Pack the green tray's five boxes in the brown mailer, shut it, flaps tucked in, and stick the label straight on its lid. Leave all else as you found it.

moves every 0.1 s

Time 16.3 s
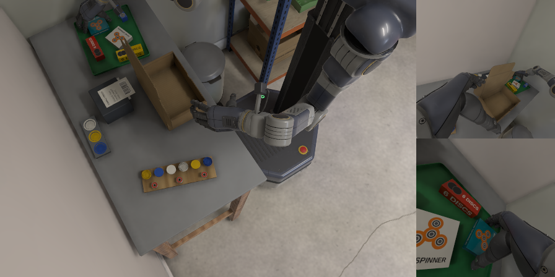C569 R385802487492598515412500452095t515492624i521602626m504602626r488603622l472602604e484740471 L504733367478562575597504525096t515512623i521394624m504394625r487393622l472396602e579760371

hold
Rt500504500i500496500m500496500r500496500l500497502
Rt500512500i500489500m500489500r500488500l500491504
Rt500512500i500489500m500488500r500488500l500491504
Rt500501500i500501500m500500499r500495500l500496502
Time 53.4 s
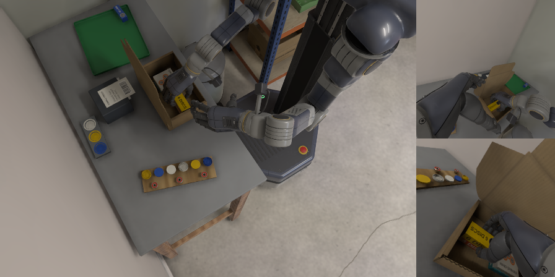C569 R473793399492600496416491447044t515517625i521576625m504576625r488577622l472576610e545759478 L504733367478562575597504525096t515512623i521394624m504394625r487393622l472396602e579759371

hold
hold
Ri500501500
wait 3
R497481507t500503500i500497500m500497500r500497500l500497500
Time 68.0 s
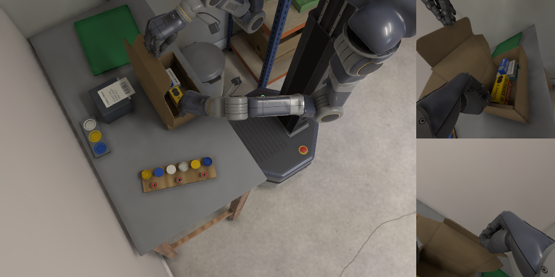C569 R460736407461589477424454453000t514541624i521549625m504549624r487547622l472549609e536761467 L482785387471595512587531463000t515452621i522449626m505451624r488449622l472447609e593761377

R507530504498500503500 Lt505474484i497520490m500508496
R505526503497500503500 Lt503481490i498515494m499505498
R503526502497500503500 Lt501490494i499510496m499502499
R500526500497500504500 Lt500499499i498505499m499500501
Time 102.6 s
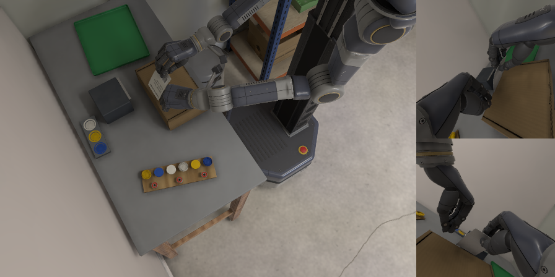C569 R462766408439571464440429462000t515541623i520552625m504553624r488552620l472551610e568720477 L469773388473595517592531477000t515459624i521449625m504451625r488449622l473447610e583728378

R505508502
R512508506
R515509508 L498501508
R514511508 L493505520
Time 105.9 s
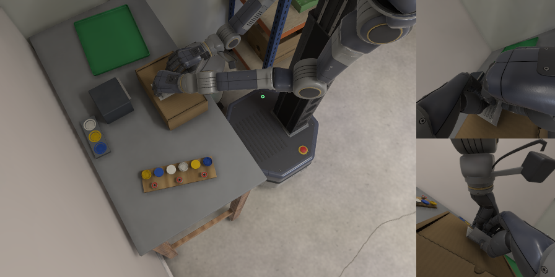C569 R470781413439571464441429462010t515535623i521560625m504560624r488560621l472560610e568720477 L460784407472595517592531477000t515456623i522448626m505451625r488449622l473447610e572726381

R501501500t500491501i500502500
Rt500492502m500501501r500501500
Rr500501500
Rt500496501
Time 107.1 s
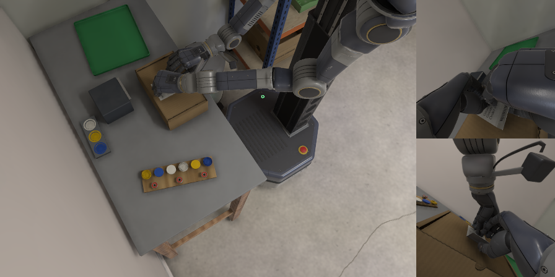C569 R471782414439571464440429462017t515530625i521562625m504562625r488563621l472565610e568720478 L460784407473595516592531477000t515456623i522448626m505451625r488449622l473447610e572726381

Lm500502499
hold
Rt500499500
hold
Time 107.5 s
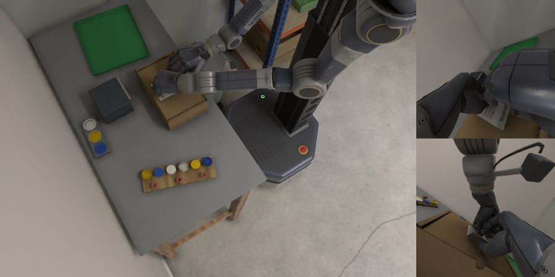C569 R471782414439571464440429462017t515531625i521562625m504562625r488563621l472565610e568720478 L460784407473595516592531477000t515456623i522448626m504451625r488449622l473447610e572726381

R503499502t500499499
R506499504
R505499503
Rt500501500
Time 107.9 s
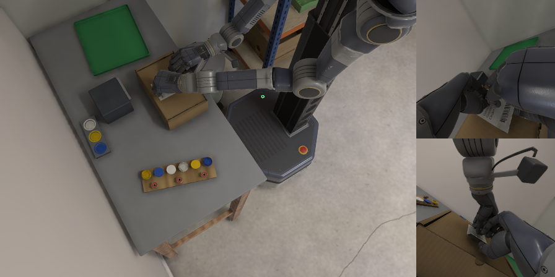C569 R473782415439571464440429462017t515530624i521562625m504562625r488563621l472565610e570719478 L460784407473595516592531477000t515456623i522448626m504451625r488449622l473447610e572726381

R501499500
hold
R502500501
R507499504
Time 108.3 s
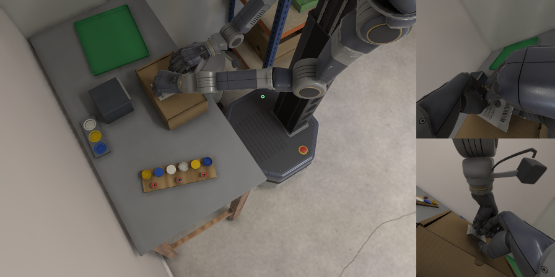C569 R473782415439571464440429462017t515531624i521562625m504562625r488563621l472565610e570719478 L460784407473595517592531477000t515456623i522448626m504451625r488449622l473447610e572726381

R514499508
R517499510501500499500
R518499511502499497500
R518501511504499492500
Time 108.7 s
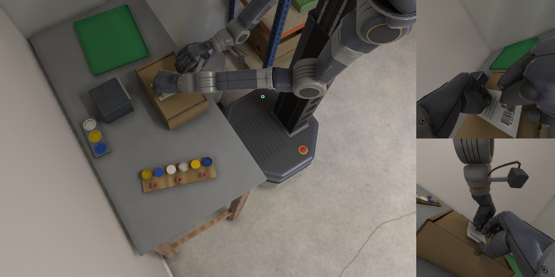C569 R479782419441573465439431461016t515531624i521562625m504562625r488563621l472565610e575715481 L460784407473595517592531477000t515456623i522448626m504451625r488449622l473447610e572726381

R519503512507498487500
R519504512508498486500
R518506512508498486500
R513516509506499489500
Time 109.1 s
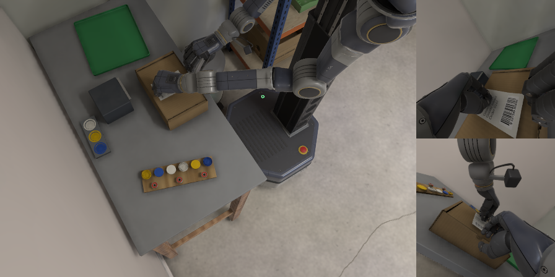C569 R488785425458587473428450452016t515531624i521562625m504562625r488563621l472565610e580710488 L460784407473595516592531477000t515456623i522448626m504451625r488449622l473447610e571726381

R508525505504499493500 L503502501
R502526501 L509502504
R498520498 L515502508
R498511498 L518502510
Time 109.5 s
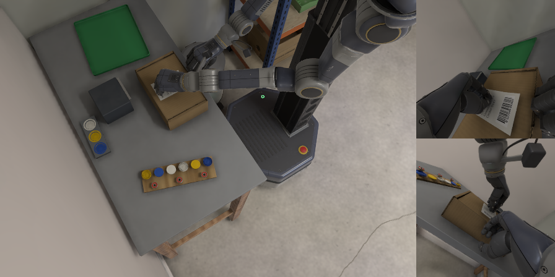C569 R489795426464590476426456449016t515531624i521562625m504562625r488563621l472565610e576713487 L462785409473595516592531477000t515456623i522448626m504450625r488449622l473447610e574726381

L519502510
L519502510
Rm501502500 L518502510
L518502509
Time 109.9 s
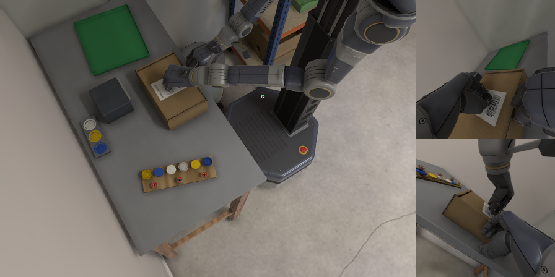C569 R489796426463590476426456449016t515531624i521562625m504561625r488563621l472565610e575713487 L469785414473595516592531477000t515456623i522448626m504450625r488449622l473447610e581728381

L518501509
L518501509
Rm500503501 L517501508
L511501505
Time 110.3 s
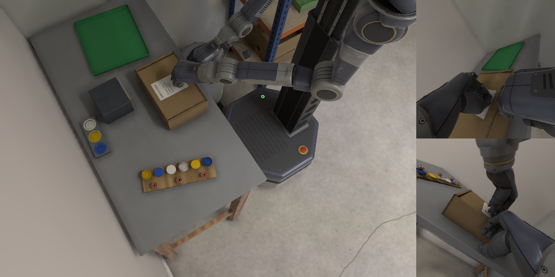C569 R489796426463590476426456450016t515531624i521562625m504561625r488563621l472565610e575713487 L475785417473595516592531477000t515456623i522448626m504450625r488449622l473447610e586728380

Rm500503501
Rm500503501
L501501500
R501498500t500495500i500505500m499509501r500505500l500505500 L502499499t502490496
R503491503t500487500i500513500m499518500r500514500l500511500 L503486497t501497498i499502499m500497500r499495501l499495500
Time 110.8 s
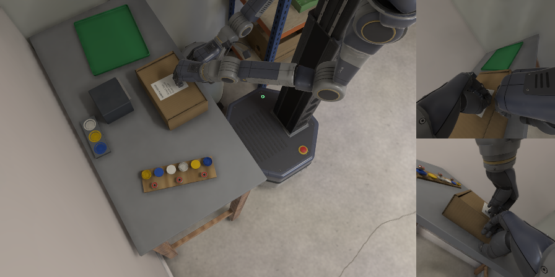C569 R489796426463590476426456449016t515531624i521562625m504562625r488563621l472565610e576713487 L477785418473595516592530477000t515456623i522448626m504450625r488449622l473447610e587728380

R505483505t500484500i500516500m500519499l500513500 L504473492t500512501i500491500m499485502r499486501l497487500
R505477505m500521499r500512500l500512500 L509472482t500522501i500484500m500481500r500481501l499483500
R504475504m500514499l500508500 L515479473i501482500m500486500r501486500l501485500
R503475504m500501500 L517484468i500487500m500489499r501491499l502491500
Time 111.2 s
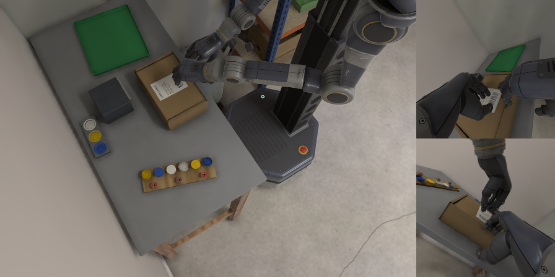C569 R491787428463590476426456449052t515515624i521579625m504585624r488579622l472580610e580708491 L481775411473595517592530477024t515473624i522435626m504434625r487432623l471431610e594728377

R501474503m500495501 L517487466m500494500r500495499l501495499
R500473502m500493501 L518489466m500496500
R499473502 L518489466t500501500
R499474502 L517489466l500499500
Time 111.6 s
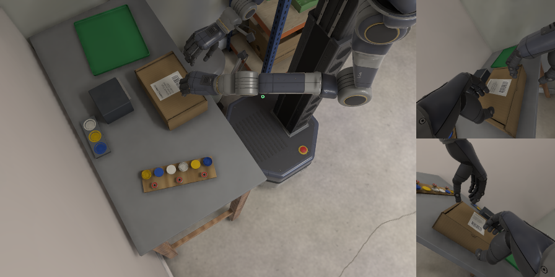C569 R490775429464590476426456449050t515514624i521579625m504580625r487580622l472582610e583704495 L489769396473595517592530477035t515478624i521429626m504428625r487427622l472426609e604727376

R500476502 L516490468
R500485501 L511494480
hold
hold
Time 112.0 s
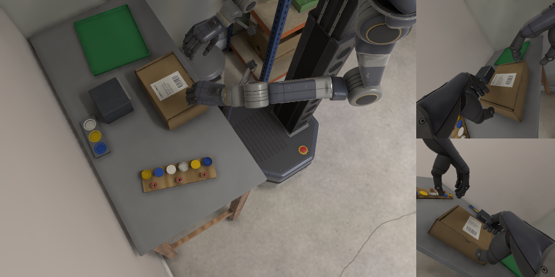C569 R490768430464590476426456449050t515514624i521579625m504579625r487580622l472582610e584701497 L494766387473595517592531476035t515478624i521428626m504428625r487427622l472426609e608726376

hold
hold
hold
R501499500
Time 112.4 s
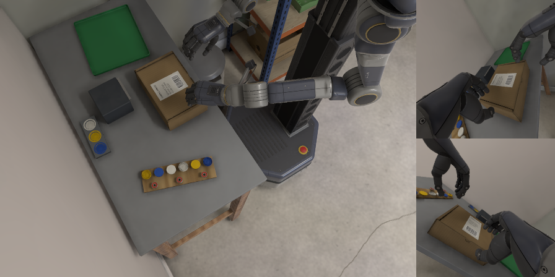C569 R490769430464590476426456449050t515514624i521579625m504579625r487580622l472582610e584701497 L494767387473595517592530477035t515478624i521428626m504428625r487427622l472426609e608726376

hold
hold
hold
hold
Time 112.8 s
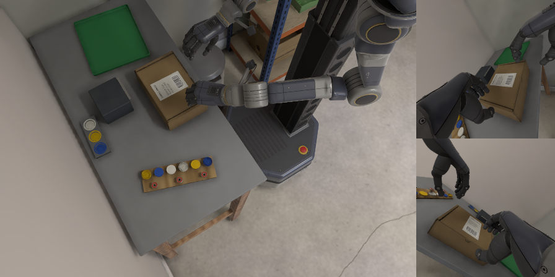C569 R490768430464590476426456449050t515514624i521579625m504579625r487580622l472582610e584701497 L494767387473595517592530477035t515478624i521428626m504428625r487427622l472426609e608726376

hold
hold
hold
hold
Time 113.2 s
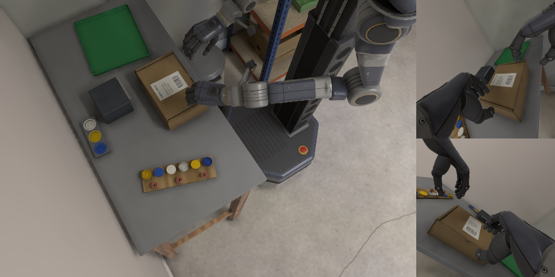C569 R490768430464590476426456449050t515514624i521579625m504579625r487580622l472582610e584701497 L494767387473595517592530477035t515478624i521428626m504428625r487427622l472426609e608726376

done
